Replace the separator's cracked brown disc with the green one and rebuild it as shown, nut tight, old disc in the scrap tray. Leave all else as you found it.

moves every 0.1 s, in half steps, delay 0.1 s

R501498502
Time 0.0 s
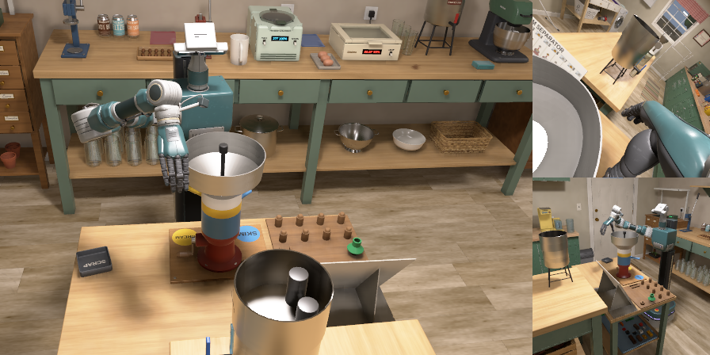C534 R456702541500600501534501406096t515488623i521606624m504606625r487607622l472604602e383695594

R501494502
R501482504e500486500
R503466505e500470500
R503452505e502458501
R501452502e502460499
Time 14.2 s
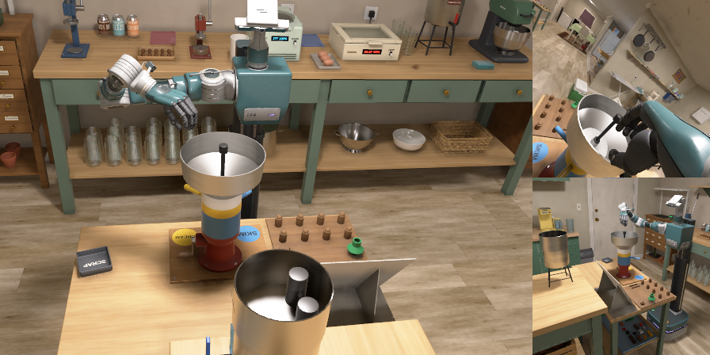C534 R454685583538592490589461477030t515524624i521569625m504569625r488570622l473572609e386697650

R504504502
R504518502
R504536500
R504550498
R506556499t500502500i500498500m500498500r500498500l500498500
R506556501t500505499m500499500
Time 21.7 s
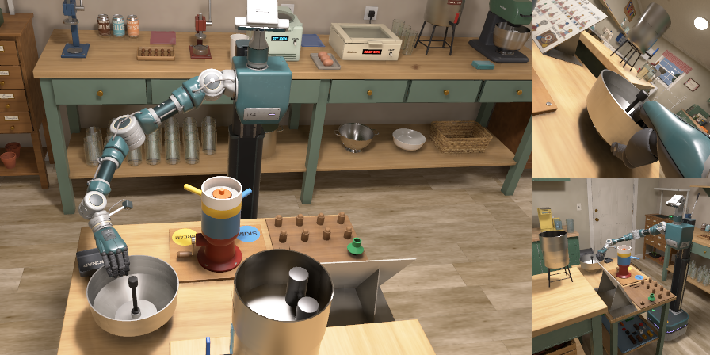C534 R414785530522592469556462427002t516535624i520553625m504551624r488552622l473562609e398727639

Rt500495500i500508500m500508500r500508500l500506500
R502498502500500500500t500491500i500513500m500512501r500513500l500509500
R502498502t499494500m500511501l500506500
Ri501506500m500507501r500508500l500502500
R502498504m500503501l500498500
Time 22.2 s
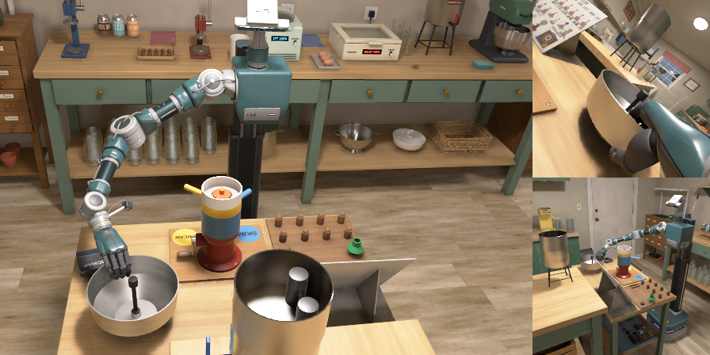C534 R414786530522592469556462427023t515527624i520566625m504564625r488565622l473571609e398727639

R502484504t500497500i500502500m500505500r500504500l500501500
R499462506m500504500
R499442508
R499428510
R499420508t500494500i500506500m500506500r500506500l500505500
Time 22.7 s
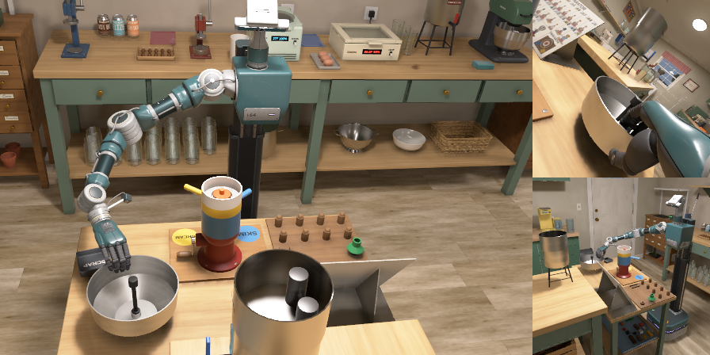C534 R414777531522592469556462427029t515525624i521569625m504569625r488569622l473572609e395724641

R499416508t500489500i500511500m500511500r500511500l500508500
R501410506t500484500i500516500m500516500r500516500l500516500
R502400504t500482500i500517500m500517500r500517500l500516499e488458505
R507394507500498500500t500482500i500518500m500518500r500518500l500516497
R521394514502494502500t500482499i500518500m500518500r500518499l500513495
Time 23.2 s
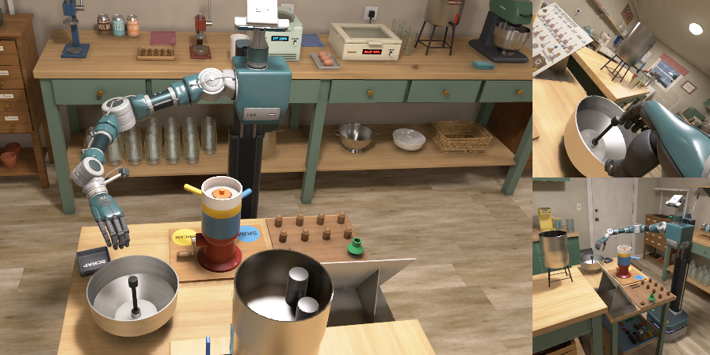C534 R413753532522592469556462427066t515507624i521587625m504588625r488588622l473590608e390713645

R542408524504488504500t500484498i500513500m500516500r500515499l499512494
R563426534505482508500r500510499l499509496
R580446543507478511500i500504499
R590460548507474513500t500498500
R592470548507472513500
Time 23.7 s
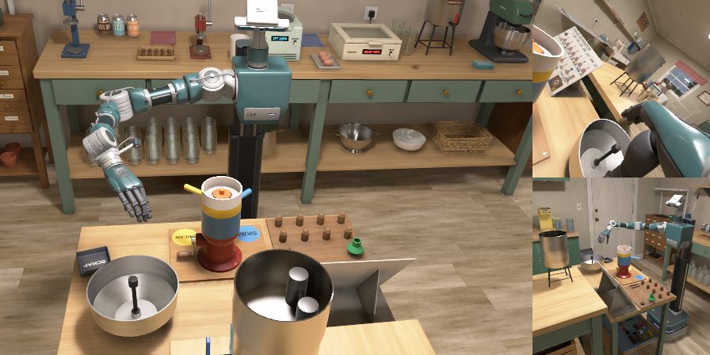C534 R428733540519595476569469434096t515488623i521605625m504606625r488606621l471605602e388706646

R594474548509472511500
R594474550509472511500e512496473
R596472551509472513500e515492469
R596472551509474513500e519496464
R596474551509474511500
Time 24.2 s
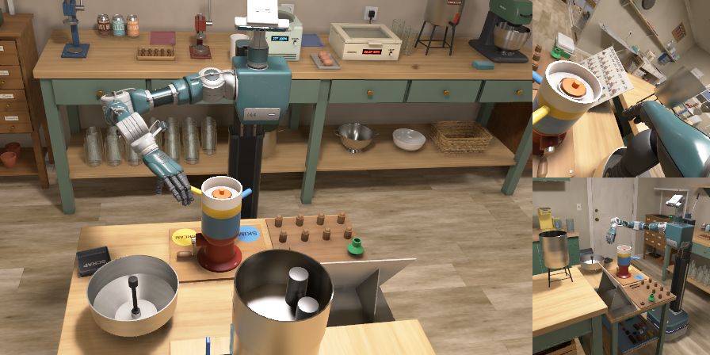C534 R453726553512598488587483453096t515488623i521606624m504606625r488606621l472605602e391704640

R594474550509472511500
R594474550509472513500
R594478550509474513500
R590484548507474511500
R569500538505480508500
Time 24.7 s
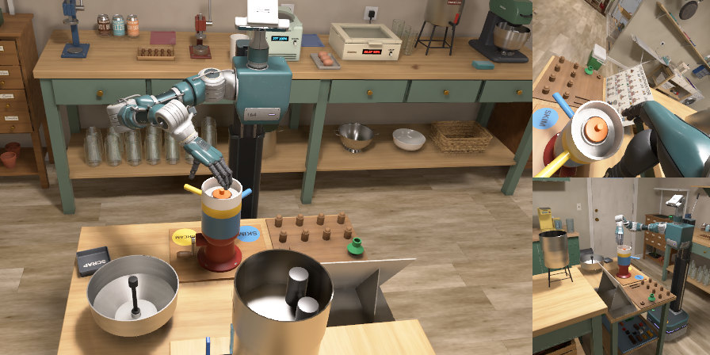C534 R477720567503600498597497475096t515488623i521606624m504606625r488607621l472605602e400704627

R538520523504488504500
R515526509
R504516504
hold
hold
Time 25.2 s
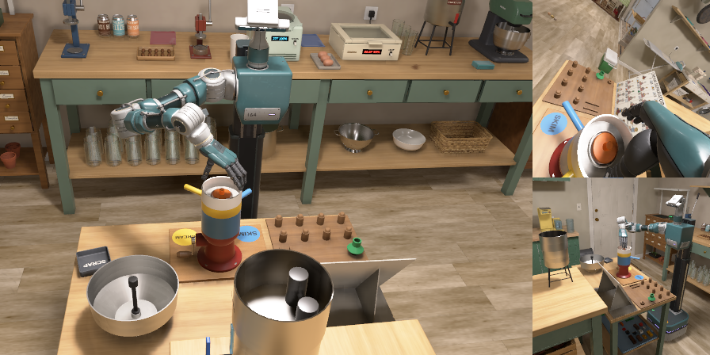C534 R484724571500600500599500483096t515488623i521606624m504606625r488607621l472605602e404706622

hold
Rt500499500i500501500
Rt500493497i500508496m500505498r500502500
Rt500485492i500515492m500513493r500509496l500504497
Rt501480487i500520487m500520487r500515491l500509494
Rt500483487i500519485m500519486r500516488l498516486
Ri500512488m500513489r500515488l498516485
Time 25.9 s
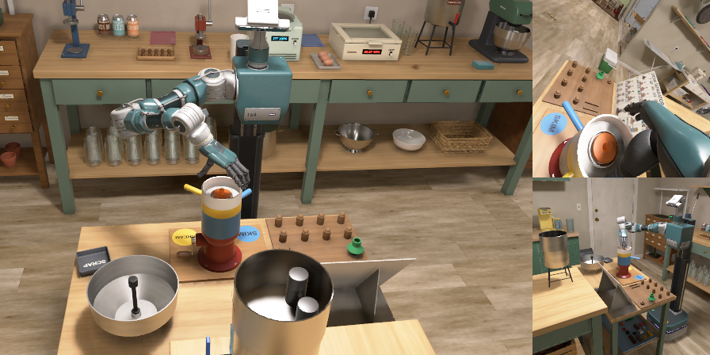C534 R484724571500600500599500483096t515471614i521621616m504622616r488617616l471610598e404706622

Rt499495495r500510491
Rt497498498m500502498r500506495l499506493
Rt498499499
R502510502t501504504i500495504m500495504r500496504l502496505
R500528504
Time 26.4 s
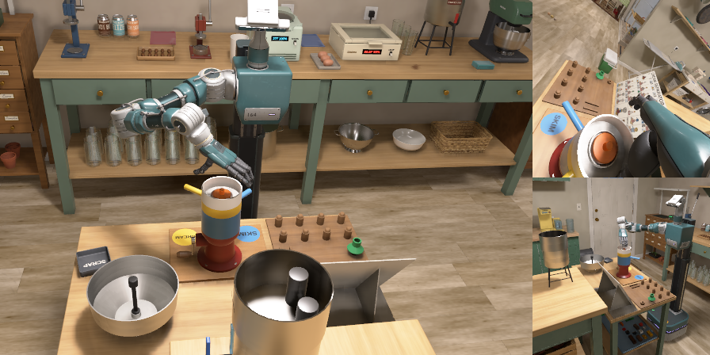C534 R484724571500600500599500483096t513464607i521629607m504631608r488630605l469625584e404706622

R500542504m500495505r500495504e489506513
R502542504t501504503i500497504m500496504r500496503l501498502e491508511
R502530502i500497503m500495504r500495504l501495505
R502516502t500504502i500496504m500494504l501495505
R502506502t500503502i500493505m500494504r500495504l500495505
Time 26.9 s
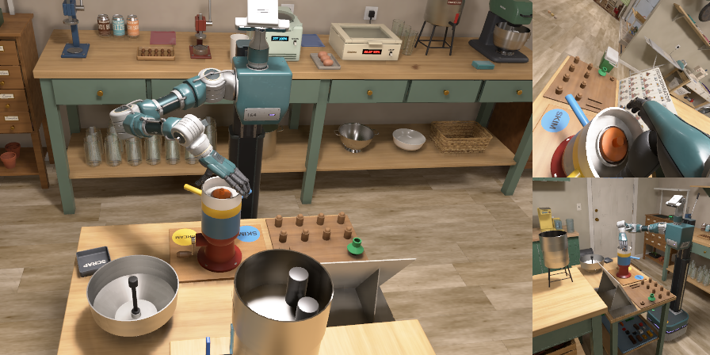C534 R484734571500600500599500483096t515470613i521623613m504622615r488622612l472617593e402708625

Rt500503502m500495504r500495504l500495504
Rt500497498i500493504m500495503r500495504l500495504
Ri501494504m500495503r500495503l500495503
Ri501494503m500495503r500494503l500495503
Ri500501500m500495503r500494503l500495503
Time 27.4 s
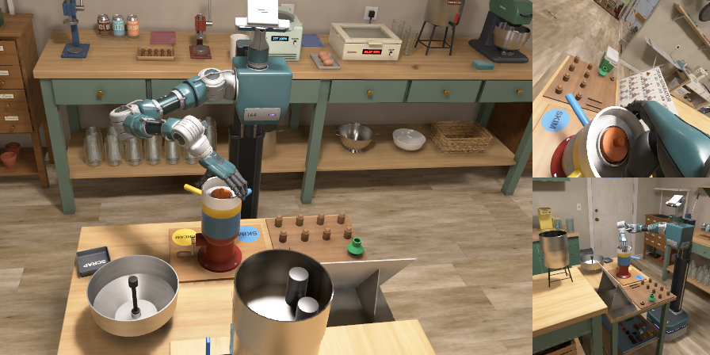C534 R484734571500600500599500483096t515469612i521614620m504614621r488615617l472609599e402709625

Rm500495503r500495503l500495504
Rm500495503r500496503
Rm500498501r500496502
Rt500503502i500495502l501500500
Rt500507504i500492503m500498499l500501499
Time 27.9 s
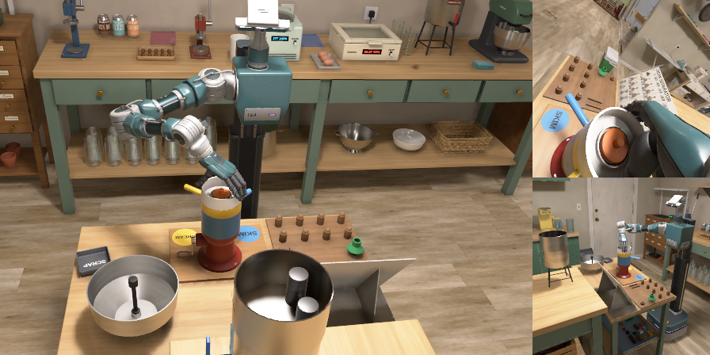C534 R484734571500600500599500483096t515468611i521616619m504610624r488608621l472603603e402709625

Rt500510506i500491504m500497500
Ri500494502m500496500
Ri500494502m500495501r500499500l499502499
Rt499506502i500490504m500491503r500497501l499501500
Rt497504501i500489505m500490503r500498501
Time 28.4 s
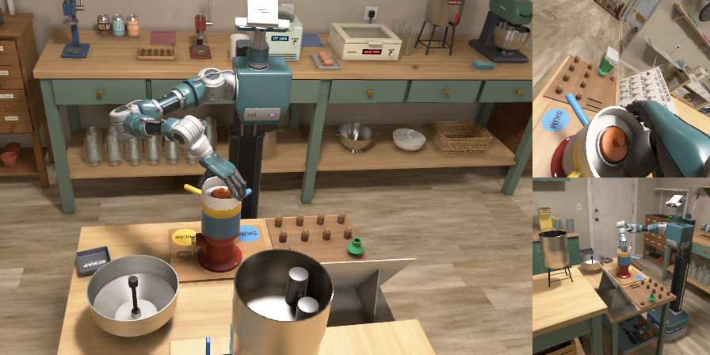C534 R484734571500600500599500483096t517477617i521613620m504611623r488607621l472602604e402709625

Rt497503501
R502494504
R502486504t496501500r500497501
R502476502
R504470502
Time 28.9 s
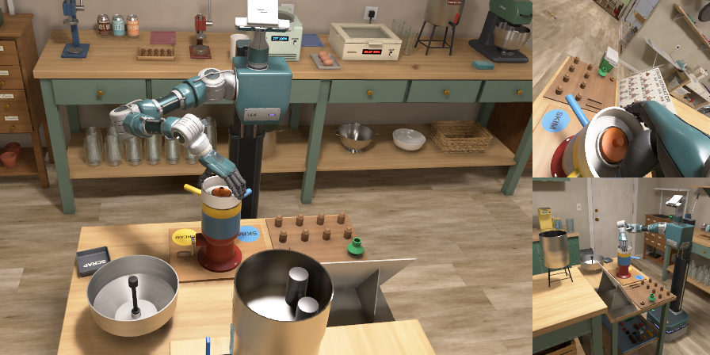C534 R484732571500600500599500483096t516477617i522614621m504610624r488607622l472602604e402708625

R504476504
R502488504
hold
hold
R478496496500502500500
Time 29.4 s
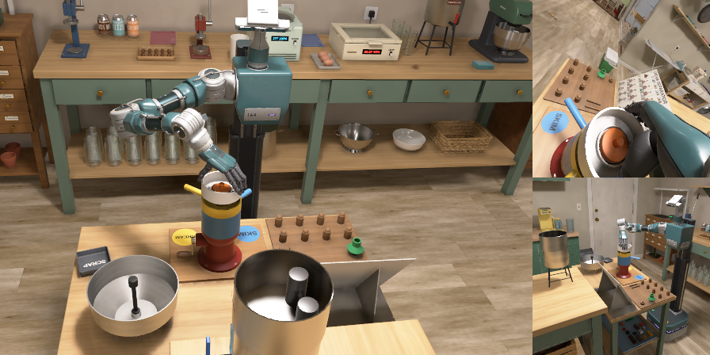C534 R484728571500600500599500483096t516476617i522613621m504610624r488607622l472602604e403707624

R453492492500504500500i498488504m501490502r501496501
R425490487502506500500
R409488486502508500500
R399488483502508500500
R397488483502508498500
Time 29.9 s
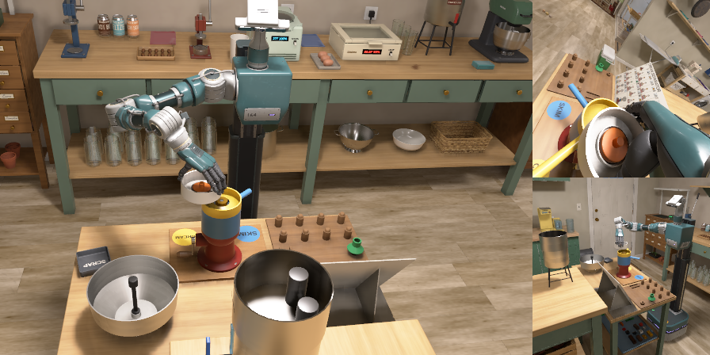C534 R466727568501600501598500478096t516476617i521613621m504610625r488606622l472602604e397706630

R399488483502508498500e477482532
R399488483500510500500
R397492483500510500500
R399504483502508500500
R409528484502506500500
